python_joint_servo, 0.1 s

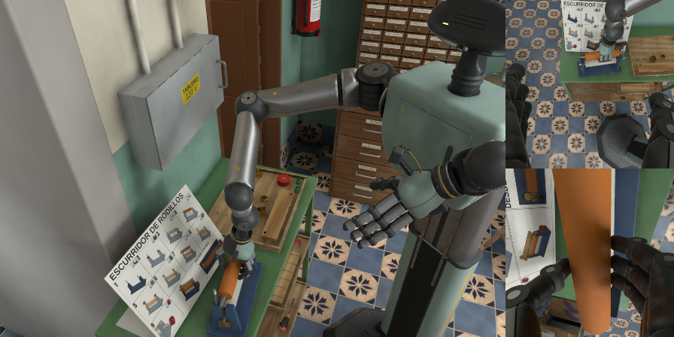R joints 79 39 -104 92 -71 -22 8, 551 -257 161, 15 -15 -98, -70 69 -21, 38, tips 0 -27 144, 23 28 147, 0 28 146, -23 28 147. L joints 103 62 -54 142 -71 17 -142, 414 88 622, 40 -62 -68, -85 -53 -2, 126, tips 0 76 145, 23 -74 147, 0 -74 147, -23 -74 147. Torso joints 940. Base. Camera 890 467 1195, -39 -67 -63, -85 53 -3
right.servo_j([1.377, 0.672, -1.821, 1.607, -1.231, -0.376, 0.137])
right.gripper.move(0.038)
right.move_thumb(0.000, -0.027, 0.144)
right.move_index(0.023, 0.028, 0.147)
right.move_middle(0.000, 0.028, 0.146)
right.move_ring(-0.023, 0.028, 0.147)
left.servo_j([1.801, 1.082, -0.937, 2.480, -1.235, 0.300, -2.481])
left.gripper.move(0.126)
left.move_thumb(0.000, 0.076, 0.145)
left.move_index(0.023, -0.074, 0.147)
left.move_middle(0.000, -0.074, 0.147)
left.move_ring(-0.023, -0.074, 0.147)
torso.move(0.940)
base.move(0.000, 0.000, 0.000)

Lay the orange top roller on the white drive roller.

right.servo_j([1.380, 0.675, -1.819, 1.612, -1.234, -0.376, 0.139])
right.gripper.move(0.023)
right.move_thumb(0.000, 0.001, 0.133)
right.move_index(0.023, 0.010, 0.142)
right.move_middle(0.000, 0.010, 0.141)
right.move_ring(-0.023, 0.010, 0.142)
